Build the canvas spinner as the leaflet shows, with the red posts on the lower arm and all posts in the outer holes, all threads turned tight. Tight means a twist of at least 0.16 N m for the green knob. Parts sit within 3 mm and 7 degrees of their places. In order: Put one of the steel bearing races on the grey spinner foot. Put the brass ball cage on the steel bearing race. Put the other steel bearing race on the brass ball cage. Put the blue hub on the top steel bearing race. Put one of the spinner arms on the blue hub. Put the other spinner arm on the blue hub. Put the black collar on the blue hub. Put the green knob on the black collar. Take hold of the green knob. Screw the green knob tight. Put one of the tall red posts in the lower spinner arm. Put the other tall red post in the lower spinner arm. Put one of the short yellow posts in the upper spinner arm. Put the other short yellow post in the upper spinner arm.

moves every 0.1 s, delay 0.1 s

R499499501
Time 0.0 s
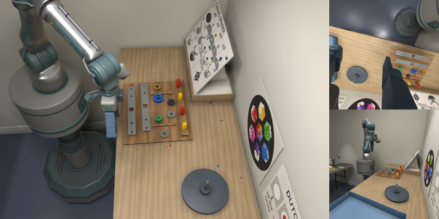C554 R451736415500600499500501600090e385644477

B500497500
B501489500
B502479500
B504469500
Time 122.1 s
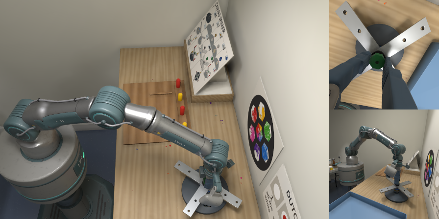C554 R541790370501600499500499400034e455690392

hold
hold
R499499501501500500512
hold
hold
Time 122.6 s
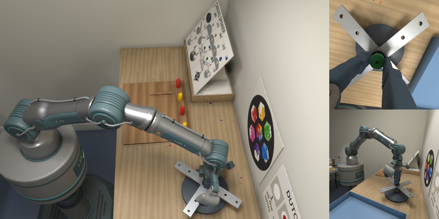C554 R541790370500600499496499400036e455690392

hold
hold
hold
R499498501500499500500
R499498499500497500500
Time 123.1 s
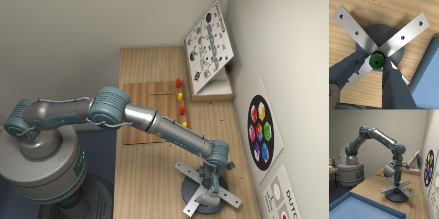C554 R541790370500600500496500400046e455691392

R501498498500484500500
R505499499500464500500
R508499503500450500500
R508499506500445499500
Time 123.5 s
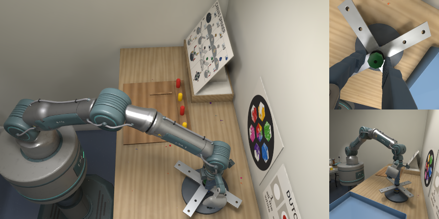C554 R543790369500600500533500406046e457694392

R507498508500445499500
R505498509500445499500
R503499510500445499500
R501498510500445499500
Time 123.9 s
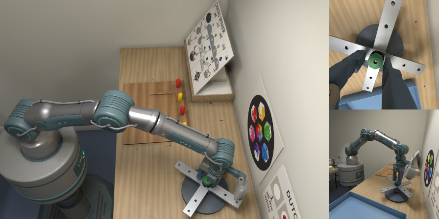C554 R546790372500600500588500452046e458696393

R499498511500445500500
R497498511500445500500
R495499511500445499500
R493498509501445499500
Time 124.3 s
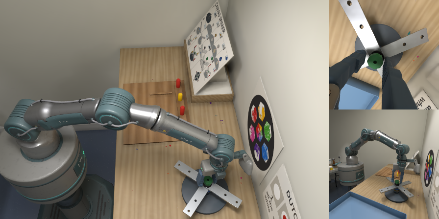C554 R546790376500600500594500534046e458695395

R491498508500445500500
R490498506500445500500
R489499505500445500500
R489499502500445500500
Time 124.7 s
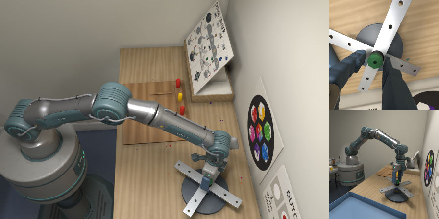C554 R543790379500600500528500596046e455689397

R489498500500445500500
R488498498500445500500
R489498496500445500500
R491499494500445500500
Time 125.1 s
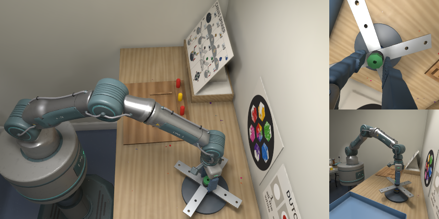C554 R538790379501600500447501585046e453685397

R493499492500445500500
R494499491500445500500
R496498491500445500500
R499498491500445500500
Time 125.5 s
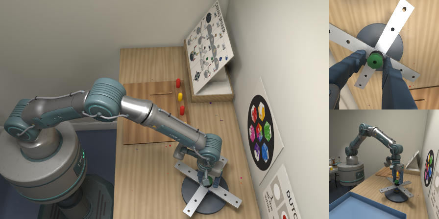C554 R536790375500600500401500517046e452684394

R502499491499445500500
R504499492499445500500
R504499495500457500500
R501499498500479499500
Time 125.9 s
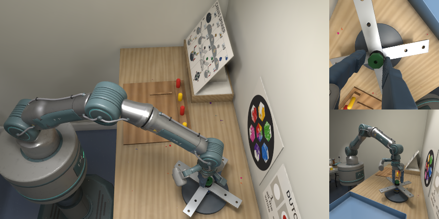C554 R537790371500600500420500440046e453687393

hold
hold
hold
R500499503500503500460
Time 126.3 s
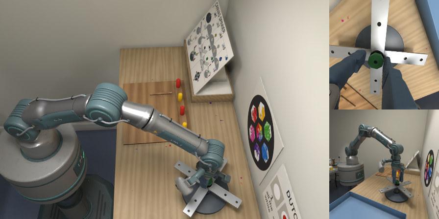C554 R537790371500600500427500432046e453687392

R500498504500510500460
R498498506500528500460
R496498508500545500500
R496498510500553500490
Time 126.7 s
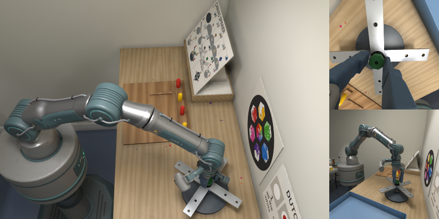C554 R537790372500600500410500456035e453686394

R498498510500556500490
R500498510500556500490
R501498510501555500500
R503498509501555500500
